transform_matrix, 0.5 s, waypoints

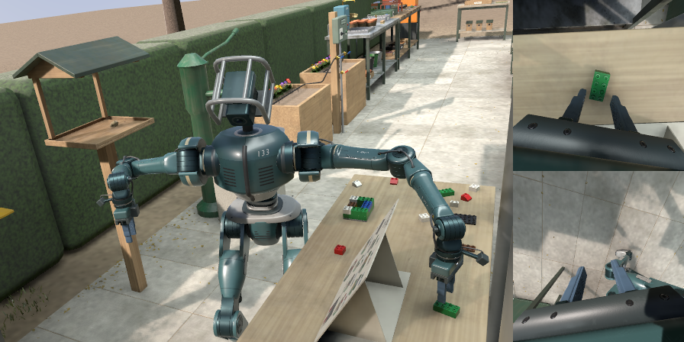R 235 -425 136, 1 0 -100, -99 -14 -1, 46. L 461 589 62, -1 0 -100, 83 -56 -1, 45. Base. Camera 1576 294 917, -91 -17 -38, -14 99 -10
right matrix: 0.145 -0.989 0.009 0.235 -0.989 -0.145 0.002 -0.425 0.000 -0.009 -1.000 0.136; gripper: 0.046
left matrix: 0.562 0.827 -0.009 0.461 0.827 -0.562 0.001 0.589 -0.004 -0.008 -1.000 0.062; gripper: 0.045
base: 0.000 0.000 0.000

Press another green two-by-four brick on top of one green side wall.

left matrix: 0.562 0.827 -0.009 0.465 0.827 -0.562 0.001 0.594 -0.004 -0.008 -1.000 0.041
